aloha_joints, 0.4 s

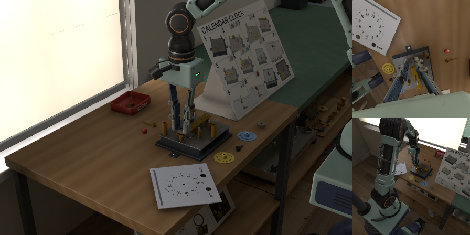R joints 6 25 24 108 -14 49 -65, 477 104 81, 0 -1 -100, 100 0 0, 22. Torso joints 276. Base. Camera -144 1004 671, 51 -72 -46, -82 -58 0
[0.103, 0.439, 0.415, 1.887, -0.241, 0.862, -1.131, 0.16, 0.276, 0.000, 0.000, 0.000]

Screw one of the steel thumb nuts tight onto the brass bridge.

[-0.065, 0.416, 0.207, 1.891, -0.123, 0.841, -0.284, 0.00, 0.276, 0.000, 0.000, 0.000]
